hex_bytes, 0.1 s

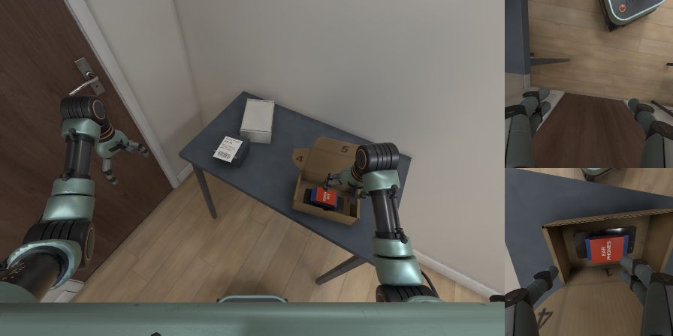R 307 632 349, 7 98 17, -93 0 36, 89, tips 0 -54 146, 12 53 147, -12 53 147. L -407 597 422, 1 100 0, -44 0 -90, 115, tips 0 67 145, 12 -65 147, -12 -65 147. Base. Head 0 55. Camera 1523, 1 82 57, 100 -1 0

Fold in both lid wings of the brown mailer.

7FA7F280780080080049F80080080080080080080080080080E7F77FA8008008001588008008008008008008008008007DD748769800800
